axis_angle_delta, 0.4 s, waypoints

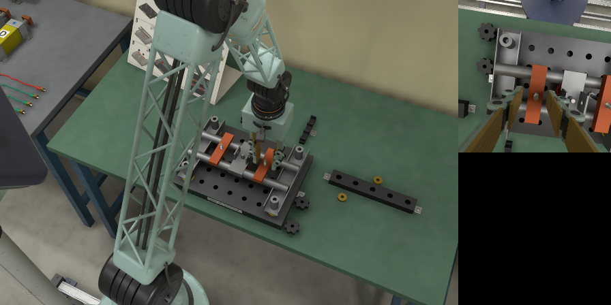R 507 -243 137, 0 0 -100, 32 95 0, 48. Base. Camera -335 -282 1368, 57 10 -82, 12 -99 -4

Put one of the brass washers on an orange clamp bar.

position: -0.9 -7.1 4.3; rotation: -0.24 0.71 -0.66 0.4; gripper: 5.2
base: 0.0 0.0 0.0
